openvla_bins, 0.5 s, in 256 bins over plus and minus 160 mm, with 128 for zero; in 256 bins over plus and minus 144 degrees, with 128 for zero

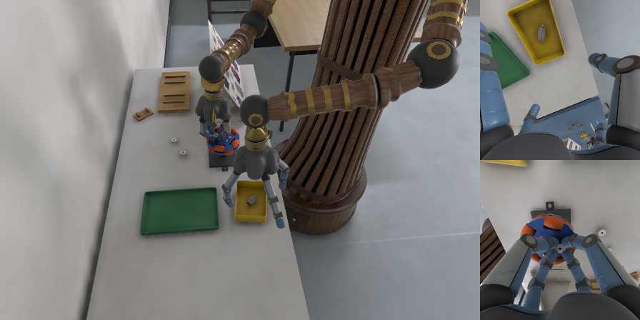R -89 -97 1245, -1 66 75, -73 -52 45, 16, tips 0 -18 178, 18 0 177, 0 18 177, -18 0 178. L 51 99 994, 4 77 63, 92 -28 28, 148, tips 0 84 179, 146 0 158, 0 -84 179, -146 0 157. Base. Camera 991, 2 -66 -75

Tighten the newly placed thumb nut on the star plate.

128 128 128 127 144 145 27 128 115 134 144 127 137 130 145 136 111 130 136 128 128 128 128 128 128 193 128 128 128 128 128 128 128 128 128 128 128 128 128 128 128
